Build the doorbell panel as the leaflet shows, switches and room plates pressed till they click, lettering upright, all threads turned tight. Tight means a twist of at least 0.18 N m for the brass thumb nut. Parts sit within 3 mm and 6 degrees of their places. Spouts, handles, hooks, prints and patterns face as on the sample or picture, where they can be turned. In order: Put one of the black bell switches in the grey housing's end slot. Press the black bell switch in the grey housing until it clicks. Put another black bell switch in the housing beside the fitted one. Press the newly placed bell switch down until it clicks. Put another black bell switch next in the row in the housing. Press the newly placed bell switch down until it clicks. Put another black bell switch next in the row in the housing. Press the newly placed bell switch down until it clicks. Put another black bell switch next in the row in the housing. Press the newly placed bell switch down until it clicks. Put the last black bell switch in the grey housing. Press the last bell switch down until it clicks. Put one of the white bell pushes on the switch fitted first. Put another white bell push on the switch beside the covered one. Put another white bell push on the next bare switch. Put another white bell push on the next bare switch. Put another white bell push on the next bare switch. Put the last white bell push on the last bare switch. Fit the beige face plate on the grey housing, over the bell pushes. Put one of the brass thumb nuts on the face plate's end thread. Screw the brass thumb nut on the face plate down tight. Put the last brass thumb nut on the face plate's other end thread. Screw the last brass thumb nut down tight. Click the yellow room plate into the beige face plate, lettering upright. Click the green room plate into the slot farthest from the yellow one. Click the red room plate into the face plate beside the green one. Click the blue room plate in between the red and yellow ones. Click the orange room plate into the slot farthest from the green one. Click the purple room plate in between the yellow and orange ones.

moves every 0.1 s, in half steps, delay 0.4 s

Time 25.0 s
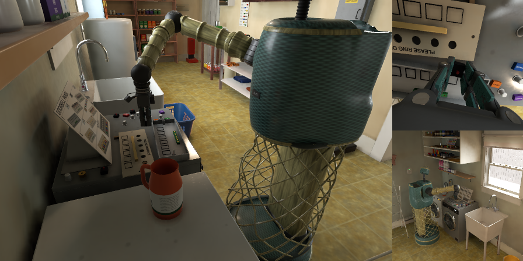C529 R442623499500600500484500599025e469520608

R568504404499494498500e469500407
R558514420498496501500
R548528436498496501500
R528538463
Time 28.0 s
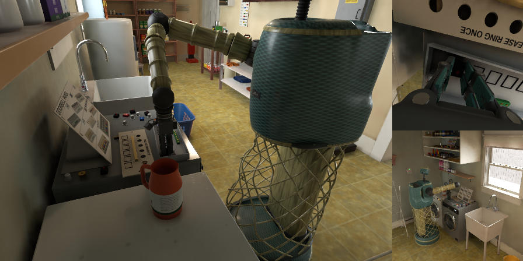C529 R468635461500600500474500596025e453521565

R502478499
R499480498
R499488498
R500494500
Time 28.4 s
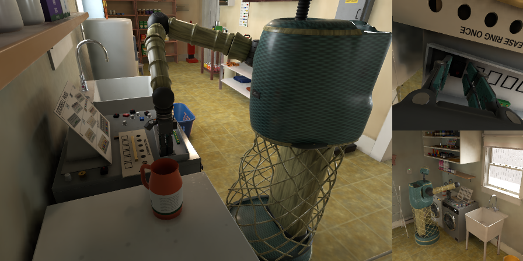C529 R468636462500600500474500596035e453521565

hold
hold
hold
R500502500500500500477
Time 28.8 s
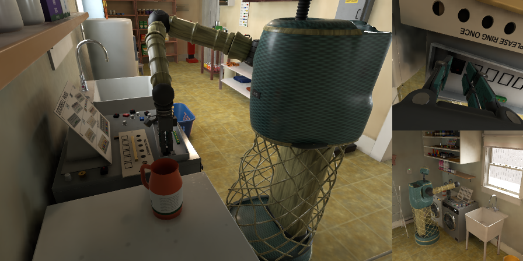C529 R468632461500600500473500596033e454519566

hold
hold
hold
hold
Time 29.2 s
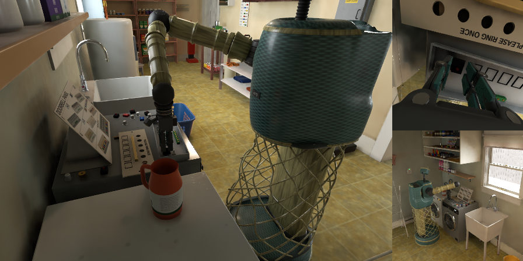C529 R468632462500600500474500596033e454519566

R499504498
R500508500
R502516499
R502522499
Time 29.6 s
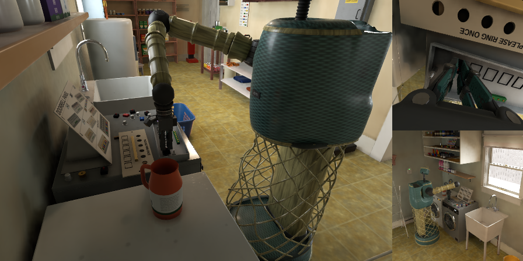C529 R468632462500600500474500596010e454519566

R502528499
R500538500
R500540500e492528496
R500538500
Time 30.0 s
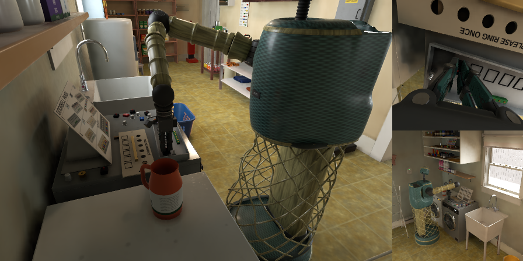C529 R468633462499600500474500596010e453519566

R500520500
R500504500
R502502499
R501500497500500500500
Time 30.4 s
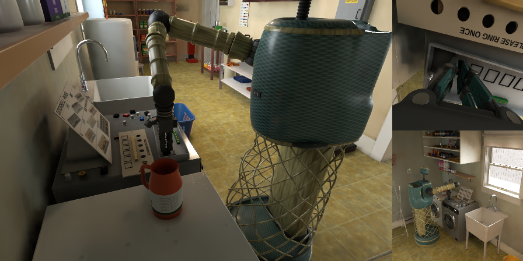C529 R468633462499600500474500596010e453520566

hold
R500500500
R499500503500500500523
R501494502
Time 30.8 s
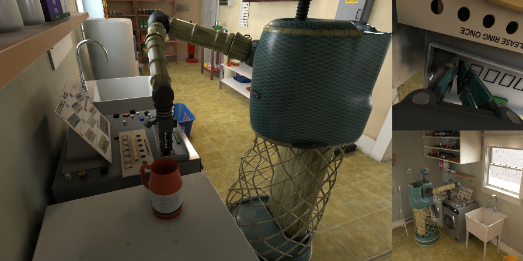C529 R468633462500600500474500596010e453520566

R500486500
R499474498
R497464503500502500500
R477460526500508500500
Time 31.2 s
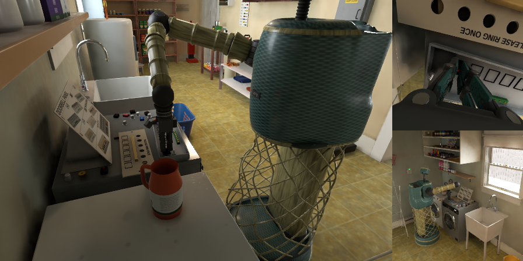C529 R468633462500600500474500596014e454520566

R454464553500518500500
R436476574500528500500
R425492586500536500500
R421500587502544499500e525512584
